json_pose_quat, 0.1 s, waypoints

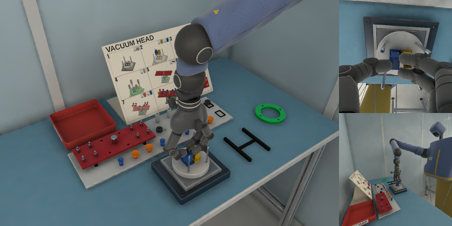R 636 -73 101, 0 -2 -100, 11 -99 2, 11, tips 0 -18 159, 15 15 160, -15 15 160. Base. Camera 101 261 755, 70 -35 -63, -45 -89 0
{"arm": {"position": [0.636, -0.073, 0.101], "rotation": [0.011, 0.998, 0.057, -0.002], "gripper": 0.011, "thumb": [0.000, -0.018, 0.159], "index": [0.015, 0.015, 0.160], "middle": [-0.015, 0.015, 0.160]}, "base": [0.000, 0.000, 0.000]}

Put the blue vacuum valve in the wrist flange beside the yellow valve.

{"arm": {"position": [0.636, -0.073, 0.099], "rotation": [0.015, 0.998, 0.057, -0.004], "gripper": 0.000, "thumb": [0.000, -0.012, 0.155], "index": [0.015, 0.011, 0.158], "middle": [-0.015, 0.011, 0.158]}, "base": [0.000, 0.001, 0.000]}
